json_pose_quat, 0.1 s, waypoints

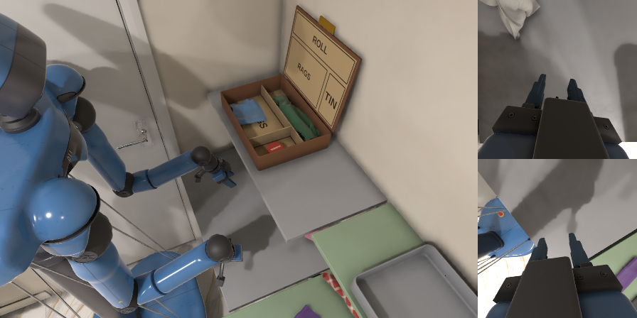R 405 -180 102, 21 24 -95, 92 -39 11, 45. L 521 154 88, 47 -1 -88, -17 -98 -8, 45. Base. Camera 303 -669 1196, 20 63 -75, 93 -36 -5
{"right": {"position": [0.405, -0.180, 0.102], "rotation": [0.040, -0.818, -0.553, -0.155], "gripper": 0.045}, "left": {"position": [0.521, 0.154, 0.088], "rotation": [0.019, -0.966, 0.093, -0.239], "gripper": 0.045}, "base": [0.000, 0.000, 0.000]}

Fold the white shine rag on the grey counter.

{"right": {"rotation": [0.037, -0.820, -0.550, -0.154]}, "left": {"position": [0.580, 0.165, 0.077], "rotation": [0.000, -0.971, 0.015, -0.240]}}
